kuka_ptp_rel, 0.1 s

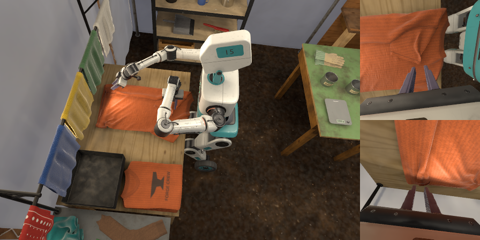R joints 82 8 -73 58 47 -74 49, 730 -64 901, 60 0 -80, 1 100 0, 28. L joints 106 23 -91 122 -74 91 10, 309 63 917, 0 7 -100, -100 -4 0, 29. Torso joints 282. Base. Camera 264 866 2304, -1 -46 -89, -99 -9 6

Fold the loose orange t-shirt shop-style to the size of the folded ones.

R: PTP_REL {A1 0.12, A2 0.37, A3 0.36, A4 1.17, A5 0.49, A6 -1.33, A7 0.51}
L: PTP_REL {A1 0.25, A2 1.09, A3 0.42, A4 0.39, A5 -0.15, A6 0.40, A7 -2.07}
